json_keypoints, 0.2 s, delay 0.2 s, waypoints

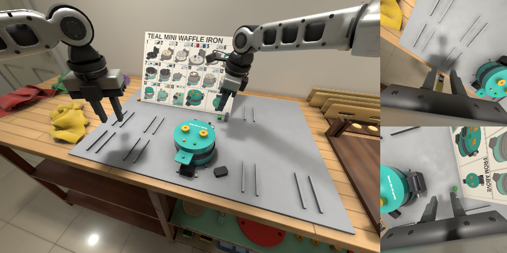R 570 -100 111, 10 18 -98, 96 -29 4, 32. L 441 221 151, 0 0 -100, 14 -99 0, 32. Base. Head 1 42. Camera 124 2 405, 74 1 -67, 2 -100 0
{"right": {"points": [558.5, -121.4, 228.3, 545.1, -92.9, 109.6, 594.8, -107.7, 111.8]}, "left": {"points": [440.4, 220.4, 270.8, 444.2, 195.0, 150.8, 436.9, 246.2, 150.9]}, "base": [0.0, 0.0, 0.000], "head": [0.018, 0.733]}

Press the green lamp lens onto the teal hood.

{"right": {"points": [583.2, -138.6, 203.4, 574.9, -100.9, 86.8, 621.2, -124.5, 87.5]}, "left": {"points": [439.9, 219.4, 271.2, 444.3, 194.5, 151.0, 436.7, 245.7, 151.3]}}
